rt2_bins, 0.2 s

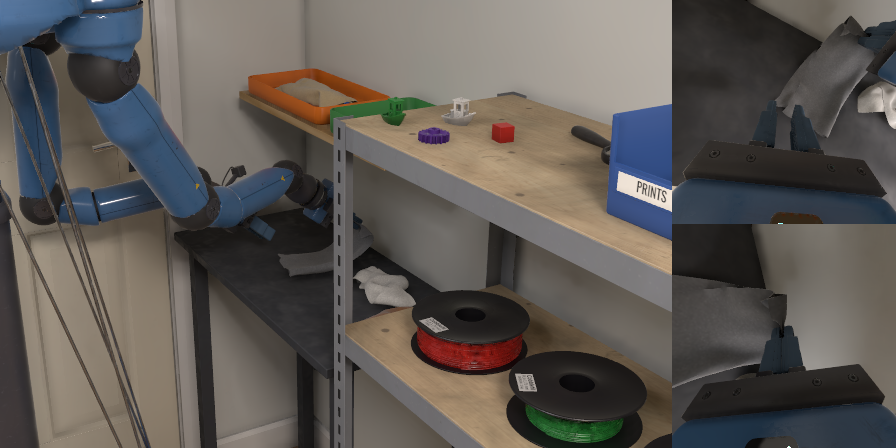R 710 43 102, 78 1 -62, 62 0 78, 4. L 533 150 75, 75 -1 -67, 14 -98 16, 23. Base. Camera -367 -1725 899, 47 81 -36, 86 -50 0

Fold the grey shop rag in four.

0 128 128 128 128 128 128 249 128 128 128 128 128 128 193 128 128 128
